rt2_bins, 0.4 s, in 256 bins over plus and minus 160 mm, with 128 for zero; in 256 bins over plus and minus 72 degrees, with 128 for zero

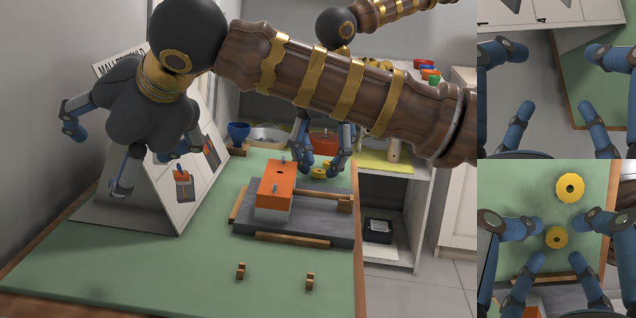R 596 -239 42, -1 0 -100, -82 57 1, 54, tips 0 -36 179, 39 0 179, 0 38 179, -37 0 179. L 731 284 192, 59 -47 -66, -76 -60 -25, 99, tips 0 59 179, 59 0 179, 0 -59 179, -59 0 179. Camera 249 994 470, 38 -87 -32, -90 -42 8

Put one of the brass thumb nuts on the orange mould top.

0 128 128 119 128 128 128 206 128 133 128 123 128 128 128 122 128 134 128 128 128 128 127 128 127 128 126 128 128 128 128 128 128 128 128 128 128 128 128
